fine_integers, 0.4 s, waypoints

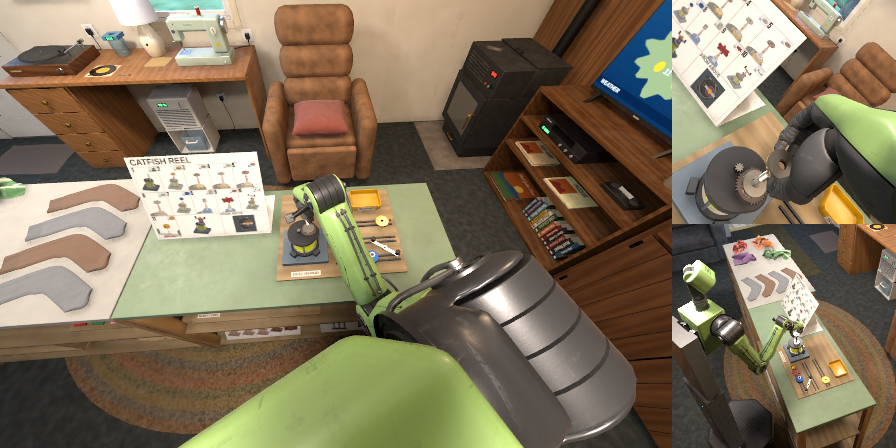R 506 -171 212, 4 0 -100, 100 -6 4, 30, tips 15 24 124, 24 68 125, 6 70 125, -10 43 56. Base. Head -31 56. Camera 111 -37 759, 48 -29 -83, -51 -86 0
50602,-17068,21187,22726,21318,431,3003,1516,2389,12418,2361,6830,12531,633,6955,12483,-1031,4331,5570,0,0,0,-5386,9740

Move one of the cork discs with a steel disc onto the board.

45928,-27918,20175,26894,15754,235,1619,1612,3436,12213,2278,6266,12413,627,6531,12354,-1029,4267,5555,-7,-1,-3,-5374,9732
